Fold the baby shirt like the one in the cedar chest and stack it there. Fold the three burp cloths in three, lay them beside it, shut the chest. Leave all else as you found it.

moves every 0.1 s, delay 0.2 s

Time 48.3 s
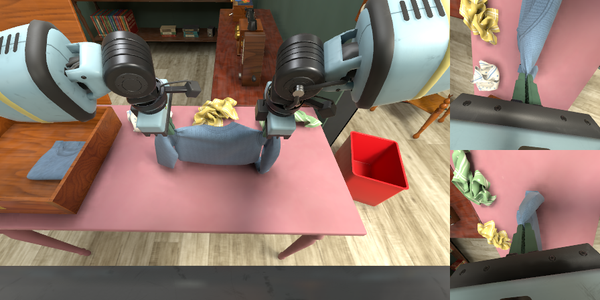C553 R527593333499595531500531405003e596517291 L462592333500595531501531405003e391541288 E500552

R500514484505500499500 L500515485505500500500
R500515485506500500500 L500514485505500500500
R500515485505501500500 L499515485505500500500
R501515486505501500500 L499515486505500500500
R500515486505500500500 L500515486506500500500
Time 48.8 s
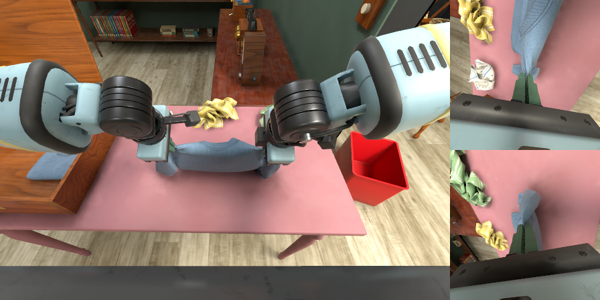C553 R527600325499591541500541409003e596518291 L462600325500592540501540408003e387544286 E500552

R500515486505500500500 L500515486506500500500
R501515487505500500500 L500515487505500500500
R500515487505500500500 L499515488505500500500
R500515488505500499500e491511508 L499515488505500500500
R501515489505500499500e489510507 L499515488505500500500
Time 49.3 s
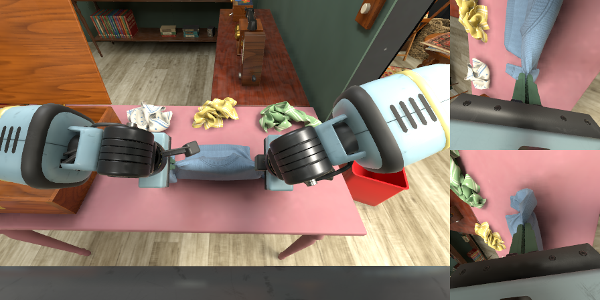C553 R527609317499587550500550413003e594524295 L462609316500587550501550413003e386552284 E500552

R500515489505500500500 L500515489505500500500e502511500
R500516489505500500500 L500516490504500500500
R501515491505500500500 L500515491504500500500
R501517491504500500500 L500517490504500500500
R500515491504501500500 L500515491505500500500
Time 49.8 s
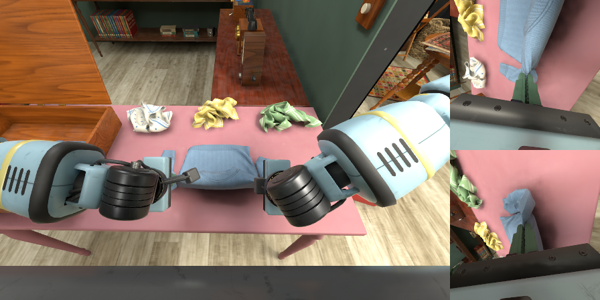C553 R527618310499582557500557418003e589532298 L462617310500582557501557418003e386558284 E500552

R500515491504501500500 L500515491504500500500
R500514491504500500500 L499515491504500501500
R500514491504500499500 L499515492504500501500
R500514492504500499500 L500514492504500500500
R501514492503500500500 L500513492e504510499
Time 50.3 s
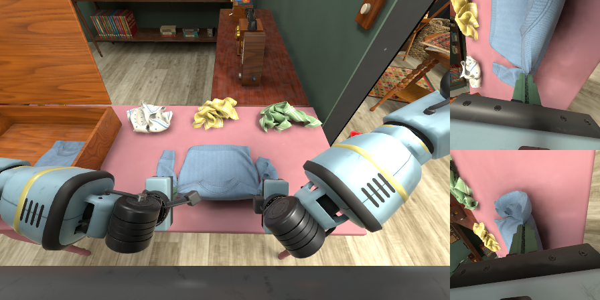C553 R527625306499578563500563422003e585540300 L462625306500578562500562422003e388565283 E500552

R501513492502500500500 L500513491502500500500e504509499
R500512492502500500500 L500512492503500500500e503510499
R500507495 L499508495
hold
hold
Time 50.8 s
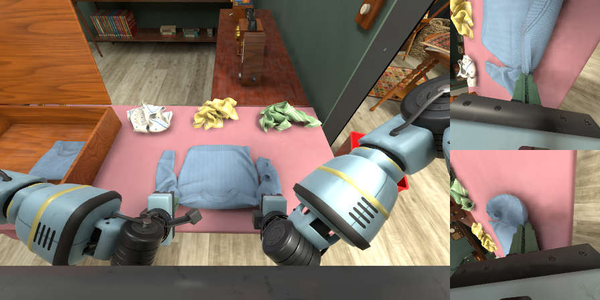C553 R527632302499575567500567425003e580549301 L462632301500575567500567425003e389571282 E500552

hold
hold
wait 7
R500500500501500500517 L500500500500500500517
hold
R500501500500500500500
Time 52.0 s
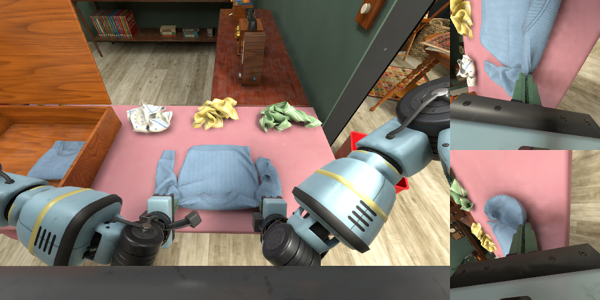C553 R527632301499574567500567426005e580550301 L462633301500574567500567426012e390572282 E500552

hold
hold
hold
R500499499499500500504 L500499500499500500504
R501495496495500500500 L500496497496500500500
R503490493490500500500e511480498 L499492493491500500500
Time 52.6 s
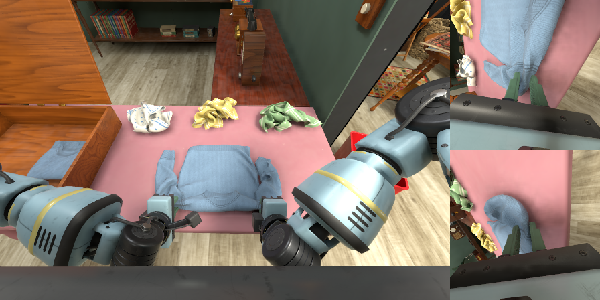C553 R527633301499574567500567426020e580550301 L462633301500574567500567426021e390572282 E500552

R504486492486499499500 L497489492488500500500
R504485492485497498500 L496488493487499500500
R506484495487493497500 L493486495487497499500
R510483499488489496500e527473487 L489483498487495498500
R515483501489487495500e534479483 L485480500487493497500
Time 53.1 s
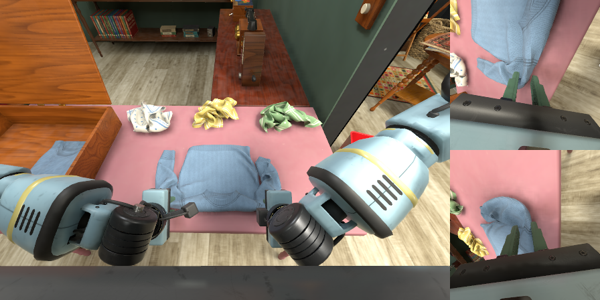C553 R529627298500587550504550414024e586540300 L460628298500586552502552415024e387566282 E500552

R519483502489487495500e536482480 L482480502487493497500
R521483502488486495500e536486478 L481481504487492497500
R521484503488486495500 L481482505487491497500
R519485505490485496500 L482484506488490498500
R519487506491484497500e527499479 L482487506489489499500
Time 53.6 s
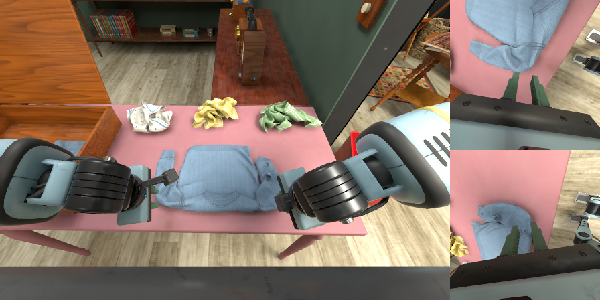C553 R539616298499596528532527409024e607526288 L450616299500596528518527406024e375553274 E500552

R518488507491484497500 L483487508491488499500
R519490509491484498500 L484488509491488498500
R518490511491485498500 L484490509491489498500
R517490511492486498500 L484491510492489499500
R515491511493486498500 L486493511493490499500
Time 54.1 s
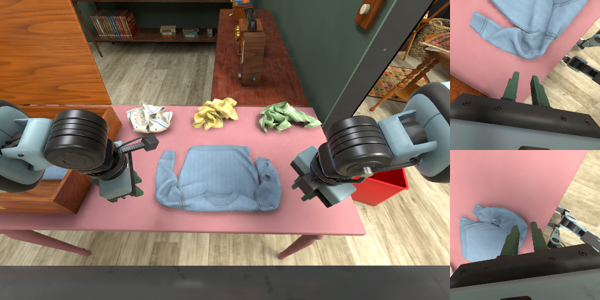C553 R548611302498599512555511418024e617525280 L442610302499599511537511408024e371549270 E500552

R514493510493487499500 L488495510493491499500
R509496506495492499500 L492497506496494500500
R504499502 L497499502499498500500
hold
hold
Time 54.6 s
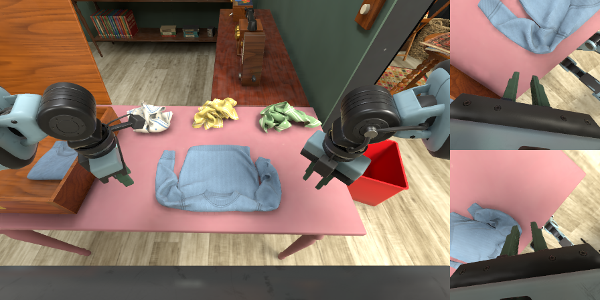C553 R555607307499600500571500429024e621525276 L436607306500600500551500414024e370548268 E500552

R489501500500504500506
R478501501500509500500e483495515
R473501501500511500500e477493518 L500500501
R472502500500511500500
R471503500500511500500
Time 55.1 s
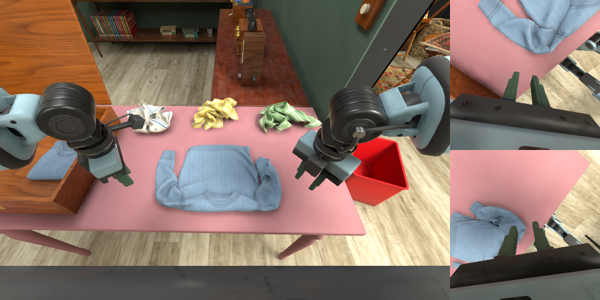C553 R549607307499600500565500424030e617523280 L436607306500600500550500414024e370547268 E500552

R470504500500512500500
R470505500500513500500
R469506500500513500500
R469507500500513500500e469500516
R469508500500513500500
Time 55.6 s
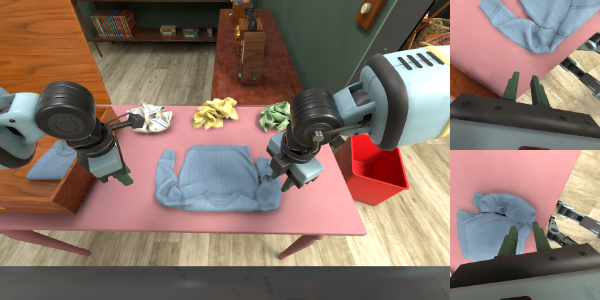C553 R533609307500600500546500411030e603522289 L436607307500600500550500414024e370547268 E500552

R469508500500514500500
R469510499500514500500
R469510499500513500500
R470511499500513500500
R470512498500512500500
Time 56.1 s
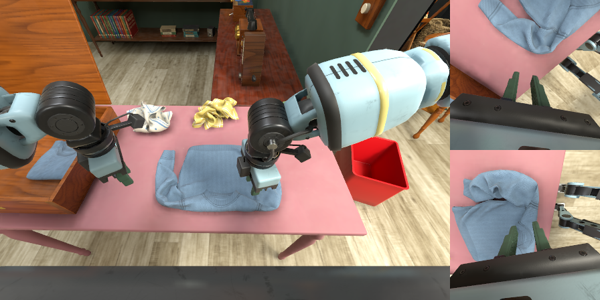C553 R514615306500600500520500402030e582525298 L436607307500600500550500414024e370547268 E500552

R469513498500509501500e468508507
R469517499500507501500
R472520499500505500500
R481523499500504500500
R490524500501503500500
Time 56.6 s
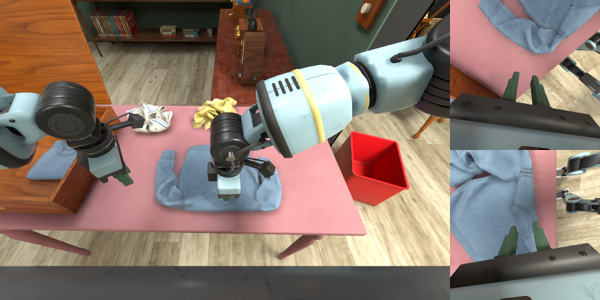C553 R499622306500600500504500400030e569529302 L436607307500600500550500414024e370547268 E500552

R496526500
R499525499
R500516500
R500505500500500501500
hold
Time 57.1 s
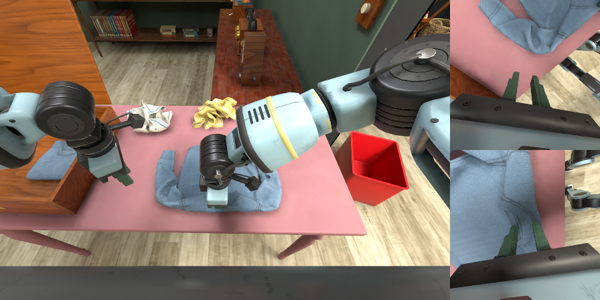C553 R495635305500600501500501400030e561538303 L436607306500600500550500414024e370547268 E500552

hold
hold
R500502500
R500503500
hold
hold
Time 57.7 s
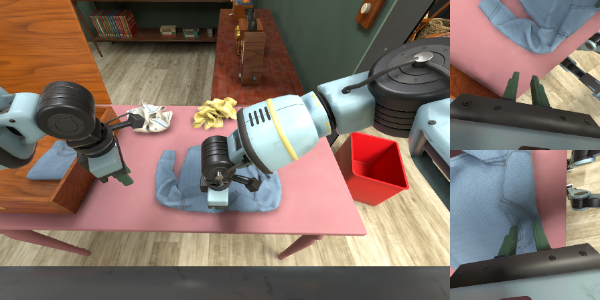C553 R495636305499600501500501400030e561540303 L436607307500600500550500414024e370547268 E500552

hold
hold
R500501500
R500502500
hold
hold
R500502500
R500503500
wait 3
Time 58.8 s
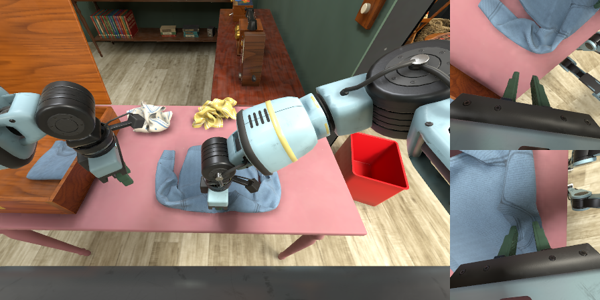C553 R495636305499600501500501400030e561540303 L436607306500600500550500414024e370547268 E500552

hold
hold
L500500500
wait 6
R500502500500500500493
R500501500500500500490
hold
R500502500500500500497
R500502500500500500490
R500502500500500500496
R500502500500500500504
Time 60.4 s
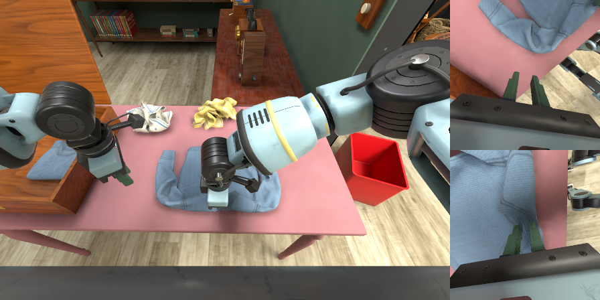C553 R495636305500600501500501400012e561540303 L436607306500600500550500414024e370547268 E500552

R500502500500500500496
hold
hold
hold
R501502500500500500497
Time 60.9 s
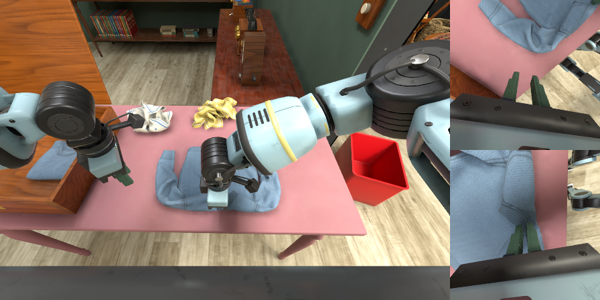C553 R495636305499600501500501400010e560540303 L436607306500600500550500414024e370547268 E500552

hold
hold
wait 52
R501498498501500500500
R501495496503500500500
R500493495505500500500
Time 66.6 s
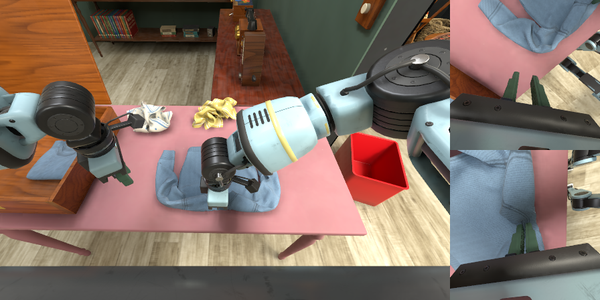C553 R495636305499600501500501400006e561540303 L436607306500600500550500414024e370547268 E500552

R500492495505500500500
R500492495505501499500e494486498
R500493495504501499500
R500495497502500500500
hold
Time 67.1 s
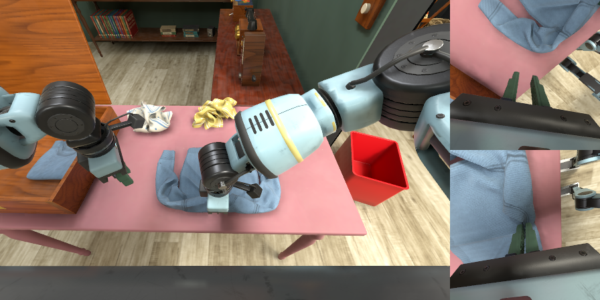C553 R495633303500600509500509400005e559535303 L436607307500600500550500414024e370548268 E500552

hold
hold
hold
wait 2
L504502512500503500486
L508504525500506500500
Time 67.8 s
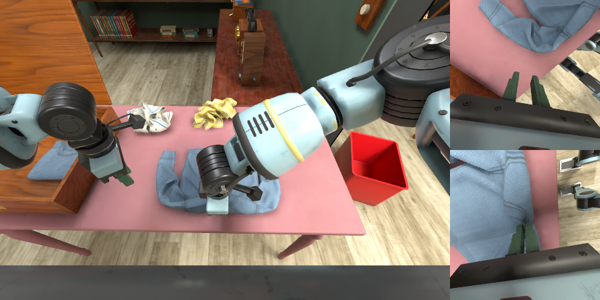C553 R495632302500599511500511401005e559534303 L436608307500600500550500414024e370548268 E500552

L512505532500507500500
L513505532500507500500e520499522
L514505531500508500500
L516505531500508500500
L519506530500509500500
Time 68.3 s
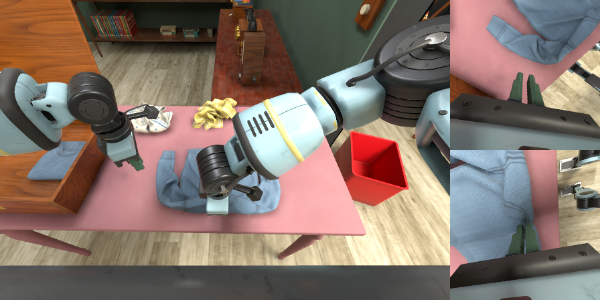C553 R495632302500599511500511401005e559534302 L440609319500600500542500409010e377548276 E500552

L520507528501509500500
L522507525501509500500
L525508521501509500500
L528508516501508500500
L530508513500508500500
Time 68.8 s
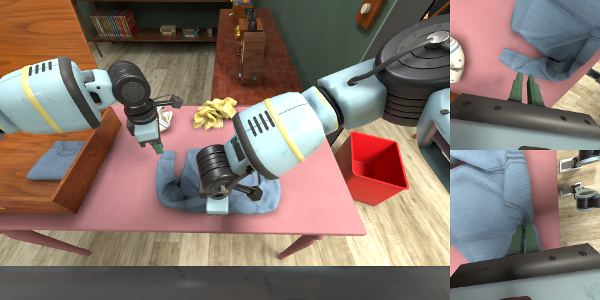C553 R495631302500599511500511401005e559534302 L452613336500600499524500403010e393551290 E500552

L533508511500507500500e532502515
L536508511501505500500e534502514
L538508511501505500500e536504513
L538509510500505500500e537506511
L536510509500505500500e537506509
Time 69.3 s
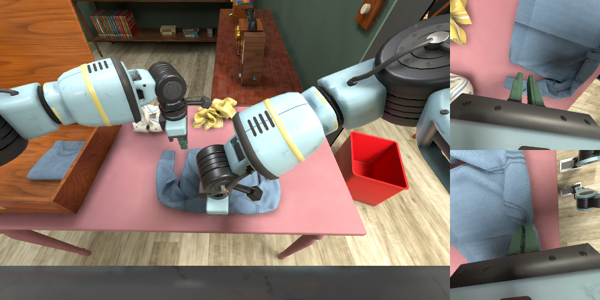C553 R495632302500599511500511401005e559534303 L469617343500600500512500401010e411553298 E500552

L534510509501505500500
L530512508501505500500
L525513506500504500500
L520517505500503499500
L516521503
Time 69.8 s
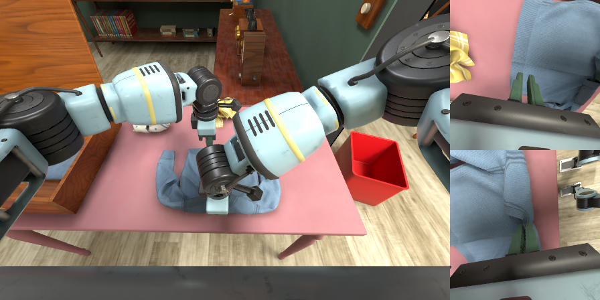C553 R495631302500599511500511401005e559533302 L486622348499600500503500400010e427556301 E500552

L513525502
L511525500
L506516500
hold
L500500500
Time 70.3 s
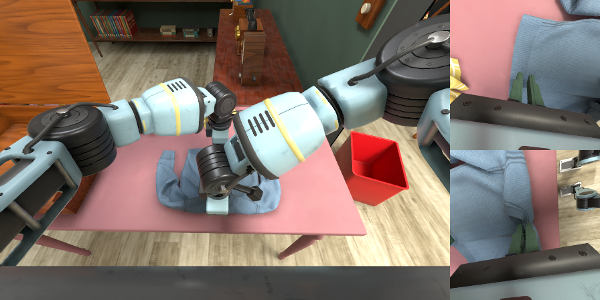C553 R495631302500599510500510401005e559533302 L495635349500600500500500400010e438563300 E500552

hold
hold
L500502500
L500503500
hold
hold
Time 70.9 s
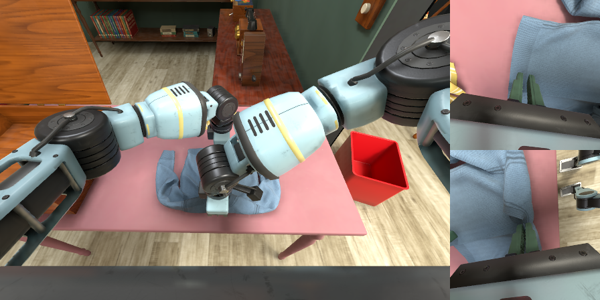C553 R495631302500599511500511401005e559533302 L495636349500600500500500400010e439564300 E500552

hold
hold
L500502500
L500503500
hold
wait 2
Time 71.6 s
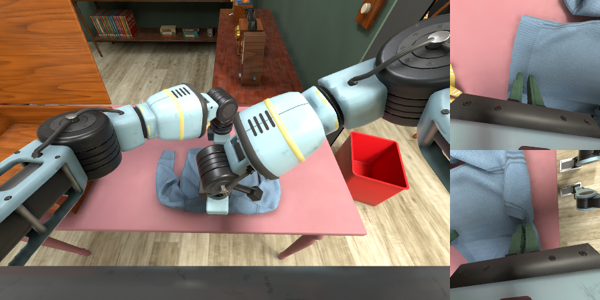C553 R495631302500599511500511401005e559533302 L495637349500600500500500400010e439564300 E500552

L500502500
L500503500
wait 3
L500503500
L500505500
hold
hold
